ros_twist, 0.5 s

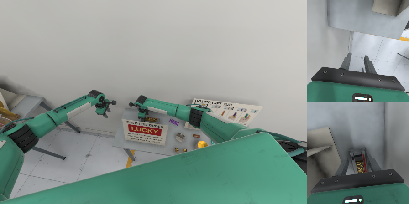R 595 -51 56, 0 0 -100, 92 -39 0, 60. L 652 213 122, 1 -1 -100, -92 39 -1, 40. Base. Camera 130 -16 874, 59 -14 -80, -24 -97 0

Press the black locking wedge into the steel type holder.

right_twist: {linear: {x: -0.095, y: -0.110, z: 0.148}, angular: {x: 0.00, y: 0.00, z: 0.00}}
right_gripper: {position: 0.060}
left_twist: {linear: {x: 0.000, y: 0.000, z: 0.000}, angular: {x: 0.00, y: 0.00, z: 0.00}}
left_gripper: {position: 0.040}
cmd_vel: {linear: {x: 0.000, y: 0.000}, angular: {z: 0.000}}
